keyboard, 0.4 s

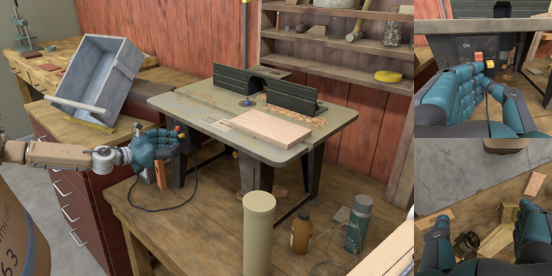R 282 561 292, 0 100 0, -30 0 95, 156, tips 0 -96 181, 43 93 184, 14 93 184, -14 93 184, -43 93 184. L -152 602 1043, 79 17 58, 59 1 -81, 0, tips 0 6 178, 43 -8 182, 14 -8 182, -14 -8 182, -43 -8 182. Camera 869, -2 48 88, 100 5 0

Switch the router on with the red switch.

R> d1 L> d2 r12 w1 thumb 0 13 5 index 0 -5 1 middle 0 -6 2 ring 0 -6 2 little 0 -4 1
